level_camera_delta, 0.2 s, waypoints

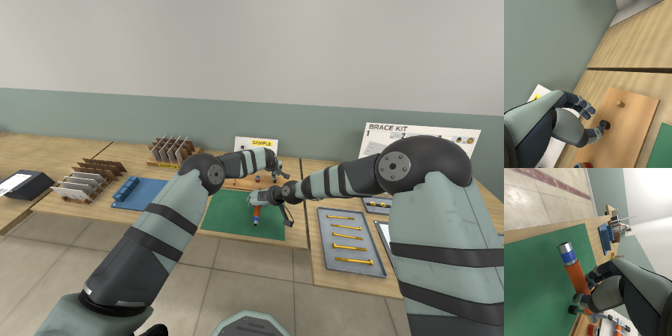R 22 555 371, 0 92 40, -100 -4 9, 16, tips 13 24 105, 17 53 105, 3 53 105, -10 50 102. L 107 561 529, 0 100 1, -47 1 -88, 24, tips 13 -23 104, 20 -59 105, 5 -59 105, -8 -34 54. Base. Camera 612, 0 69 72, 100 0 0

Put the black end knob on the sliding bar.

R500499500500500500485t500521493i500487496m501494498r501498499 L501512501500500500500t500502501i500500501m500500501r500500501 B500500500
